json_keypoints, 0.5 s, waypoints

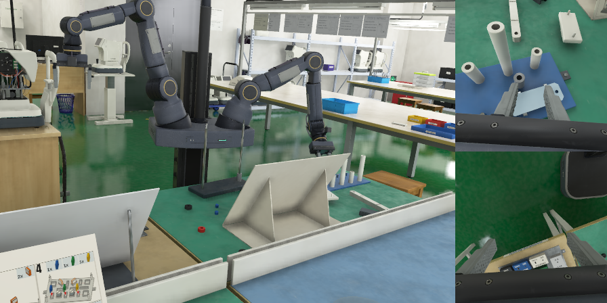R 182 -566 1150, 0 0 -100, 0 100 0, 110. L 269 548 830, 72 -4 -69, -6 -100 0, 40. Base. Camera 1974 -493 1389, -92 30 -26, 29 95 7
{"right": {"points": [182.0, -566.0, 1270.4, 181.8, -631.0, 1150.4, 181.8, -501.0, 1150.5]}, "left": {"points": [182.1, 553.1, 912.9, 267.1, 518.1, 830.1, 270.5, 577.6, 830.0]}, "base": [0.0, 0.0, 0.000]}

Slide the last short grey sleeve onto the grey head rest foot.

{"right": {"points": [182.1, -566.0, 1270.5, 181.9, -630.9, 1150.4, 181.9, -500.9, 1150.5]}, "left": {"points": [179.6, 561.5, 909.5, 266.4, 536.8, 825.0, 262.5, 596.3, 824.6]}, "base": [0.0, -0.1, 0.000]}
